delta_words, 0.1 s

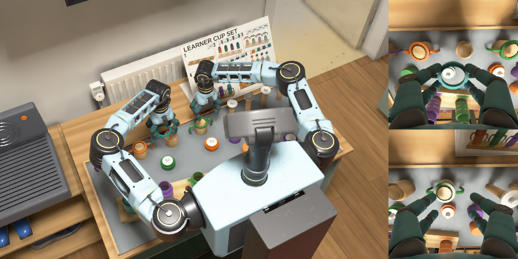R 13 1276 1022, 1 100 -1, 90 0 43, 59, tips 18 -38 131, 19 38 131, -19 38 131, -19 -38 131. L -150 1245 913, 0 100 1, 91 0 41, 40, tips 19 28 130, 19 -28 131, -19 -29 131, -19 28 131. Base. Camera 1403, -2 81 59, 100 3 0

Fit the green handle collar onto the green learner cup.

R left 19 down 14 near 6 tipaway 0 open 1t500500500i500501500m500500500r500500500 L left 26 up 18 near 61 tipnear 1 cw 2 close 15t499490497i500517495m500519495r500482495 B500500500
